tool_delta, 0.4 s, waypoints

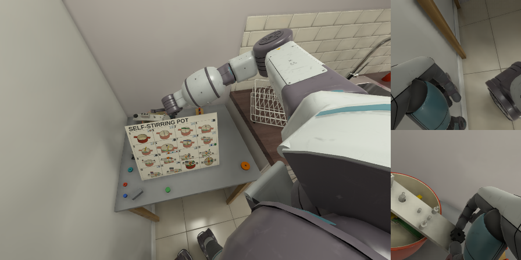R -140 642 623, 0 100 4, -7 -4 100, 14, tips 25 34 133, 27 80 134, 9 56 87. L -200 970 -177, 27 89 -36, 53 -45 -72, 30, tips 21 -33 153, 30 -83 154, 6 -83 155. Base. Head -36 51. Camera 1532, 0 78 63, 100 0 0

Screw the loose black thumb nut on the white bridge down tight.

R500500500500500500493t484505500i514495500m500500499 L500500500500500500501t500500500i500499500m500500500 B500500500
